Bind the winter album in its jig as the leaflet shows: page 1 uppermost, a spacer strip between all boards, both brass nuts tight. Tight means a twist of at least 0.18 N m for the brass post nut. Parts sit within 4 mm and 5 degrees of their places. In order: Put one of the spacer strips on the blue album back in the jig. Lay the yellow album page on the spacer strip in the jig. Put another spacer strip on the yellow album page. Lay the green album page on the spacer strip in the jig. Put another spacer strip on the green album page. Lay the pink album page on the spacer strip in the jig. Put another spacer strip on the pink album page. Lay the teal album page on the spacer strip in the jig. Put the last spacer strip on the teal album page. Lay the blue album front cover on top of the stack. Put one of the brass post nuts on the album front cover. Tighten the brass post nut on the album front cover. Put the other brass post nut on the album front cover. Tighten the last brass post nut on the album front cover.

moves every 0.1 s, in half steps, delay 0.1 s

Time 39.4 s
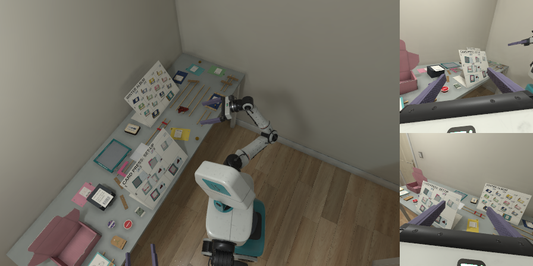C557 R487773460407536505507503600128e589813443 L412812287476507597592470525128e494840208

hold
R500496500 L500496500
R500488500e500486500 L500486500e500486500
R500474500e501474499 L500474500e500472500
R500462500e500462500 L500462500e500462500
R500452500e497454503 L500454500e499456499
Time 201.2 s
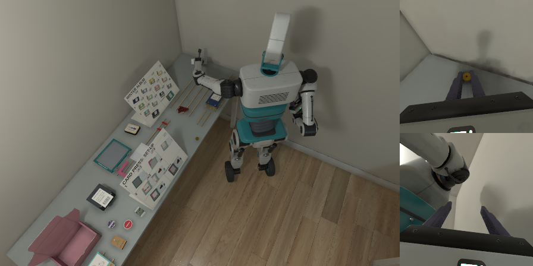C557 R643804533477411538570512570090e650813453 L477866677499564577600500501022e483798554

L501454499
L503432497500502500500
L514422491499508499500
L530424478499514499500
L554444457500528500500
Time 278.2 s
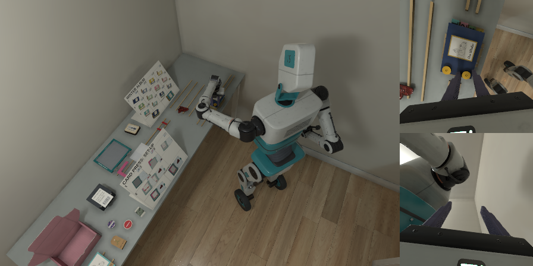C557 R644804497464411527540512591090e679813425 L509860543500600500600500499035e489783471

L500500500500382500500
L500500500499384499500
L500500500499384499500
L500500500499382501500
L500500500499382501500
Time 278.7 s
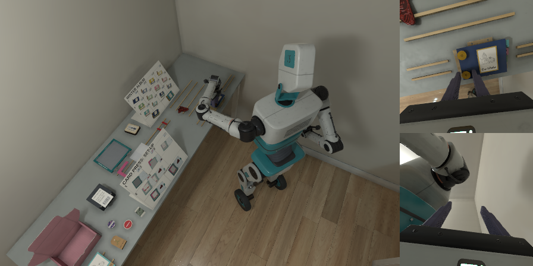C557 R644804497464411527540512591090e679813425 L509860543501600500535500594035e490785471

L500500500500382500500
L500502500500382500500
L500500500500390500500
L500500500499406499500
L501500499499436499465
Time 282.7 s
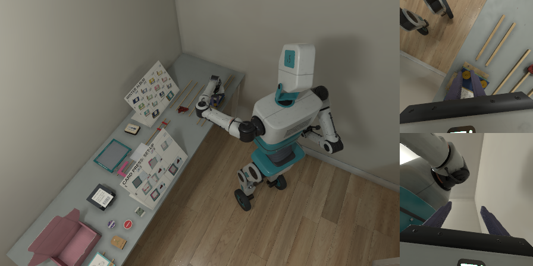C557 R644804497464411527540512591090e679813425 L509860543500600500401500485024e489780472

L501500501500504500512
hold
hold
hold
hold
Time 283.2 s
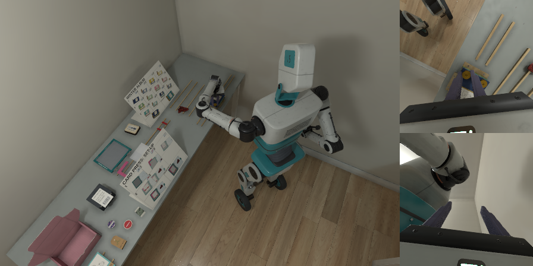C557 R644804497464411527540512591090e679813425 L509860543500600500401500486034e489779472

hold
L499500499
L500494497
L501482493500498500516
L503456487
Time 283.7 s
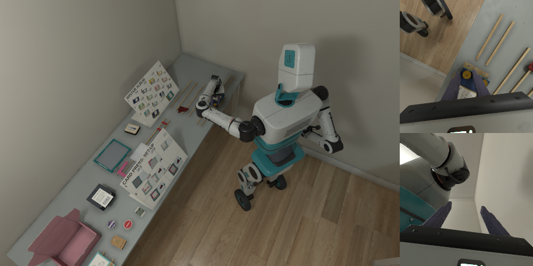C557 R644804497464411527540512591090e679813425 L509859543500600500401500487036e489779472

L504430480500500500524
L507410474
L510402471e480448480
L508408473
L508422475
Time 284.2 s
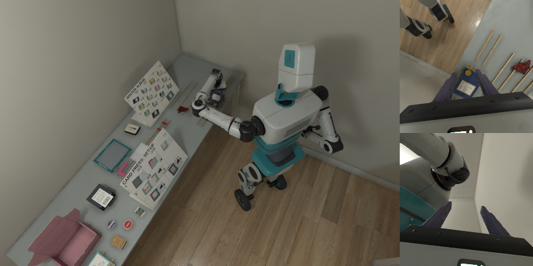C557 R644804497464411527540512591090e679813425 L511837537500600501401500487060e484770467

L506448484
L502472491
L500490497
hold
hold
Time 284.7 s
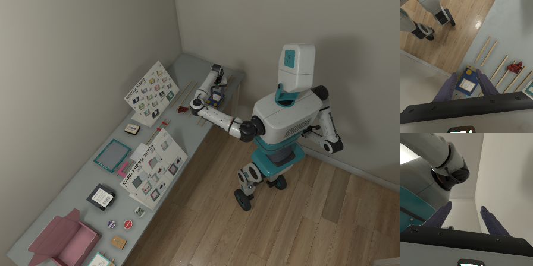C557 R644804497464411527540512591090e679813425 L512828534500600500401500487060e482764464

hold
hold
hold
hold
hold
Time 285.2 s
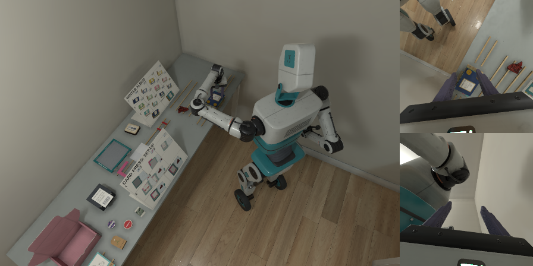C557 R644804497464411527540512591090e679813425 L512828534500600500401500487060e483764465

hold
hold
hold
hold
hold
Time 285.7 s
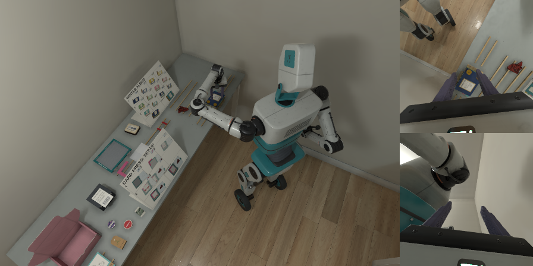C557 R644804497464411527540512591090e679813425 L512828534500600500401500487060e483764465

done
